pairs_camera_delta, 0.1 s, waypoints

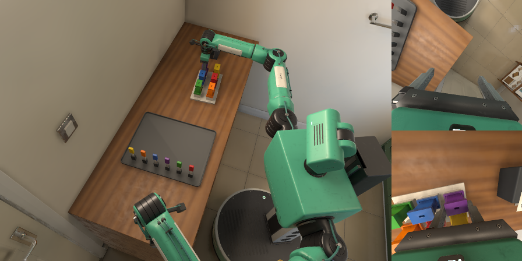R 58 -398 1609, -3 44 90, 25 -87 43, 51. L -140 334 921, -6 55 84, 11 84 -54, 110. Base. Camera 2052, 6 -55 -84

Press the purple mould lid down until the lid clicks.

R: position x=+0 y=+0 z=+3 rotation rx=-0.7 ry=+0.1 rz=+0.5 grip=+6 | L: position x=+0 y=-1 z=+0 rotation rx=+0.0 ry=-0.1 rz=+0.0 | base forward=+0 left=+0 turn_left=+0.0
